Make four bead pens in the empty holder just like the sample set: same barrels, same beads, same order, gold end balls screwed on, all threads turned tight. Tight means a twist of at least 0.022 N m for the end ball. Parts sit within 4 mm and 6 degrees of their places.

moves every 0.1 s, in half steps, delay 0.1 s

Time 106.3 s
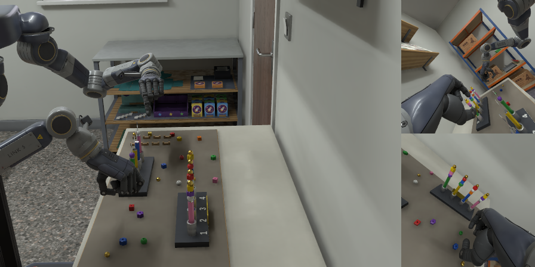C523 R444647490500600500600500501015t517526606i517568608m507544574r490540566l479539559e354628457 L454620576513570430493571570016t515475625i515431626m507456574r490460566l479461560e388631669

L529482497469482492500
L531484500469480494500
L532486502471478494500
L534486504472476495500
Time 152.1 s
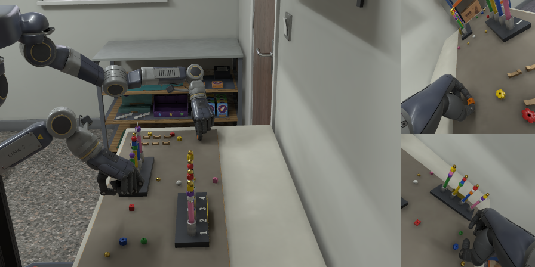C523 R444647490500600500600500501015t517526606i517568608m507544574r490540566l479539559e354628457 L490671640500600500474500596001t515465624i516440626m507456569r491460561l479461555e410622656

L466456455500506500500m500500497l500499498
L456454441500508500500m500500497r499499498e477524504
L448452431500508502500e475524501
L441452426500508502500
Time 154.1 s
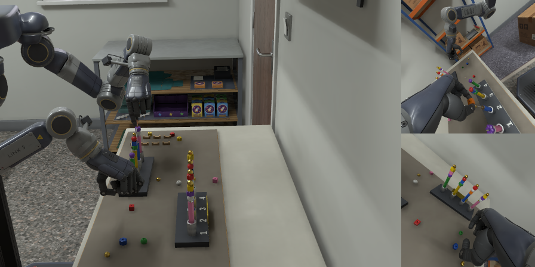C523 R444647490500600500600500501015t517526606i517568608m507544574r490540566l479539559e354628457 L442630576500600500500500600002t515465624i516441626m507455564r490458557l478459552e410631644

hold
L497502504
L499506504
L499510506
L499514506
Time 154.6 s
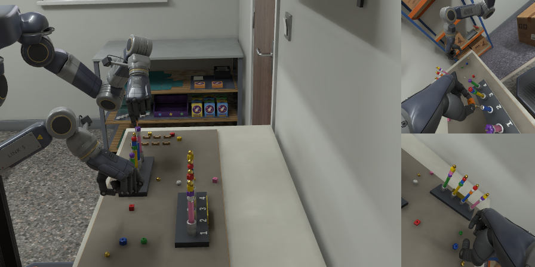C523 R444647490500600500600500501015t517526606i517568608m507544574r490540566l479539559e354628457 L442631576500600500500500600002t515465624i516441626m507455564r490458557l478459552e409632644

L499516506
L497520504
L498526502
L496532501
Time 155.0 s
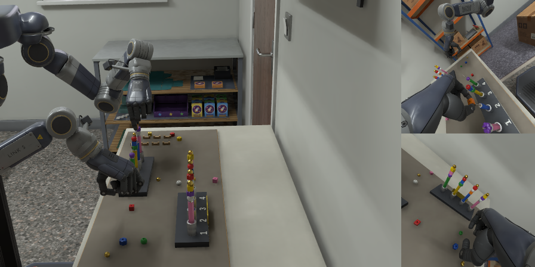C523 R444647490500600500600500501015t517526606i517568608m507544574r490540566l479539559e354628457 L442635577500600500500500600002t515465624i516441626m507455564r490458557l478459552e406635645

L496536501
L496536501
L498528502
L498518502
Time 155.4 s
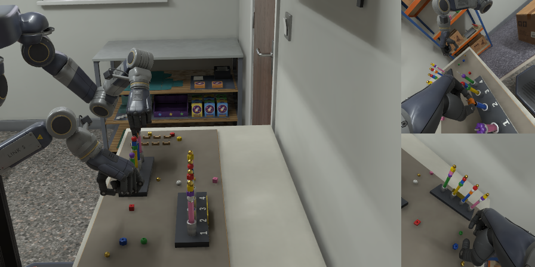C523 R444647490500600500600500501015t517526606i517568608m507544574r490540566l479539559e354628457 L441643577500600500500500600002t515465624i516441626m507455564r490458557l478459552e401639644

L498508502
hold
hold
Lt501496499i501504499
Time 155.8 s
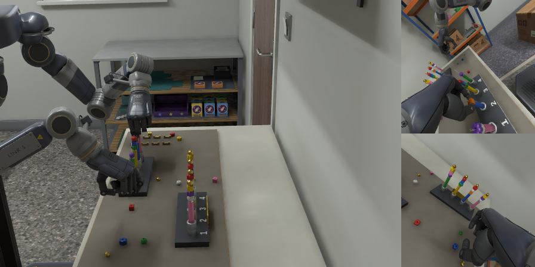C523 R444647490500600500600500501015t517526606i517568608m507544574r490540566l479539559e354628457 L441645577500600500500500600002t515465624i516441626m507455564r490458557l478459552e400640644

Lt500499500i500501500
Lt500502500i500498500
Lt500503500i500497500
Lt500504500i499496500
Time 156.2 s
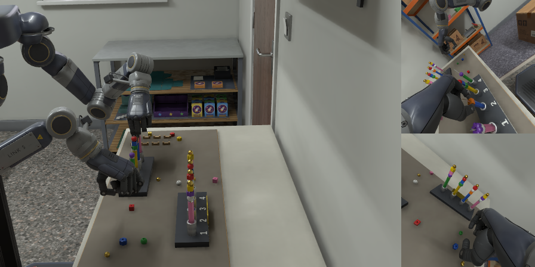C523 R444647490500600500600500501015t517526606i517568608m507544574r490540566l479539559e354628457 L441645577500600500500500600005t515467625i516439626m507455564r490458557l478459552e400639644

Lt500507500i499492500m500500502r500500502l500500502
Li499493499m500502504
Li500496499m500501504r500502506l500502505
Lt500502500m500502505
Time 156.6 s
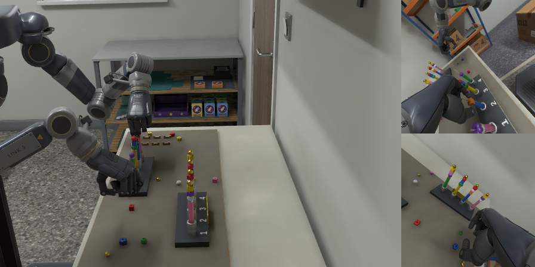C523 R444647490500600500600500501015t517526606i517568608m507544574r490540566l479539559e354628457 L441645577500600500500500600014t515473625i515432626m507457567r490458559l478459554e400639644

Lr500501504l500500503
Lm500501504r500500502l501500502
Lr500500502
L498492500r500500502
